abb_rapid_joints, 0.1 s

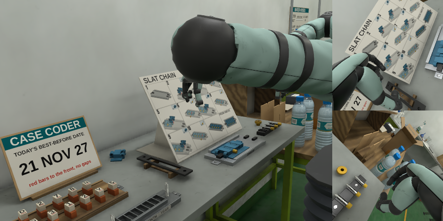R joints 104 70 -96 128 138 -135 -144, 393 -273 133, 0 0 -100, 0 -100 0, 11, tips 15 23 90, 14 56 92, 5 36 62. L joints 82 87 -61 128 100 -70 60, 457 207 202, 0 0 -100, -89 45 0, 33, tips 13 -8 92, 13 -70 92, 5 -36 62. Torso joints 236. Base. Camera -29 846 395, 65 -71 -25, -74 -67 -5
T_ROB_R: MoveAbsJ [104.1,70.0,-96.4,127.5,138.1,-134.5,-143.8], vmax, fine, tool0;
T_ROB_R: g_MoveTo 10.7;
T_ROB_R: Set_thumb [14.6,22.9,90.4];
T_ROB_R: Set_index [14.3,55.9,91.9];
T_ROB_R: Set_middle [5.3,36.3,62.2];
T_ROB_L: MoveAbsJ [82.1,87.0,-61.2,128.1,99.6,-70.0,59.7], vmax, fine, tool0;
T_ROB_L: g_MoveTo 33.0;
T_ROB_L: Set_thumb [13.0,-7.6,92.1];
T_ROB_L: Set_index [12.5,-70.2,92.1];
T_ROB_L: Set_middle [5.2,-36.2,62.3];
Set_torso [236.4];
Set_base [0.0,0.0,0.0];

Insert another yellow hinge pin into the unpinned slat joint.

T_ROB_R: MoveAbsJ [104.1,70.0,-96.4,127.5,138.1,-134.6,-143.8], vmax, fine, tool0;
T_ROB_R: g_MoveTo 10.8;
T_ROB_R: Set_thumb [14.5,22.8,90.4];
T_ROB_R: Set_index [14.7,55.4,91.9];
T_ROB_L: MoveAbsJ [81.1,93.3,-58.3,122.4,112.4,-67.8,40.1], vmax, fine, tool0;
T_ROB_L: g_MoveTo 33.2;
T_ROB_L: Set_thumb [13.1,-7.0,91.8];
T_ROB_L: Set_middle [5.2,-36.2,62.4];
Set_base [0.0,0.1,0.0];
